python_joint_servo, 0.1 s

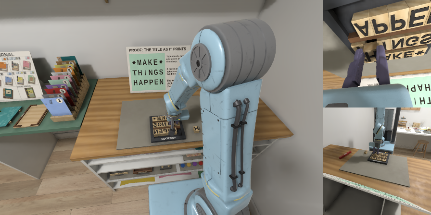R joints -18 18 -7 134 -5 21 7, 434 74 62, 18 0 -98, 0 100 0, 23. Torso joints 432. Camera 20 175 620, 68 -8 -72, -12 -99 0
arm.servo_j([-0.315, 0.313, -0.116, 2.338, -0.096, 0.369, 0.119])
arm.gripper.move(0.023)
torso.move(0.432)

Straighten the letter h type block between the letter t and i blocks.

arm.servo_j([-0.311, 0.318, -0.112, 2.339, -0.093, 0.363, 0.116])
arm.gripper.move(0.000)
